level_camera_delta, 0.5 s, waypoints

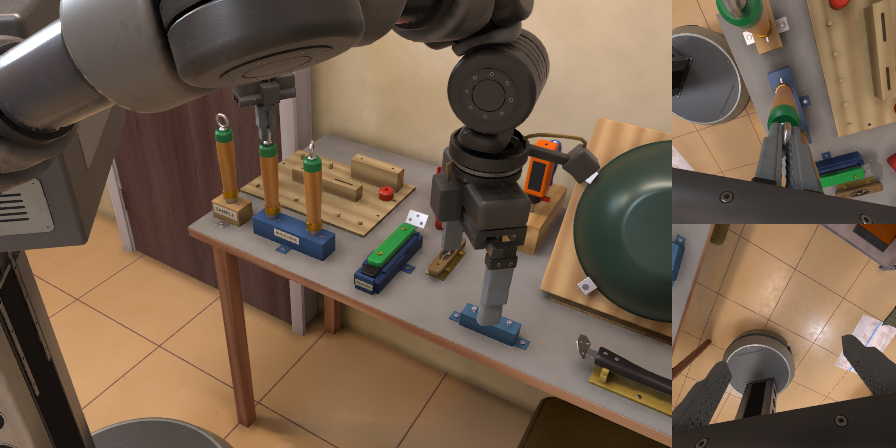R 136 401 493, 0 100 0, 14 0 -99, 110. L -136 538 1094, 0 100 0, 91 0 43, 6. Base. Camera 771, 0 57 82, 100 0 0

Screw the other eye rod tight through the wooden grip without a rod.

R500500500 L500500500500626500494 B500500500
